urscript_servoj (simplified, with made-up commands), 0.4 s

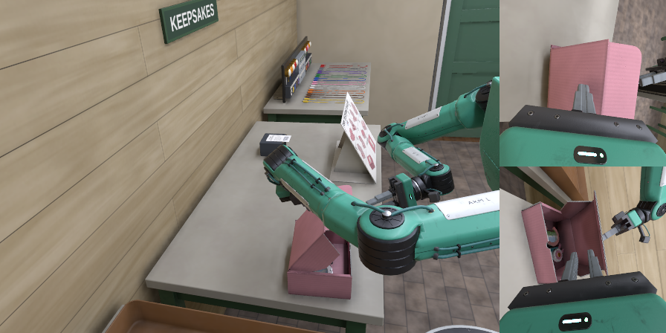R joints 49 37 -95 142 -28 -85 -3, 437 -43 206, 90 34 -27, 29 -1 96, 20. L joints 83 18 -86 74 112 -83 -38, 613 -15 220, -33 -37 -87, -94 9 32, 0. Torso joints 669. Base. Camera 561 943 861, 20 -86 -46, -98 -18 -8
right: servoj([0.8493, 0.6431, -1.6600, 2.4766, -0.4855, -1.4900, -0.0534])
right: rq_move(209)
left: servoj([1.4518, 0.3206, -1.4990, 1.2988, 1.9553, -1.4518, -0.6571])
left: rq_move(255)
set_torso([0.669])
set_base([0.000, 0.000, 0.0000])

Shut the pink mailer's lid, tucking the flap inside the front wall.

right: servoj([0.7220, 0.4749, -1.3234, 2.4923, 0.0995, -1.7558, 0.2091])
left: servoj([1.4444, 0.3310, -1.5012, 1.3236, 1.9489, -1.4409, -0.6465])
left: rq_move(254)
set_base([0.000, 0.000, 0.0001])
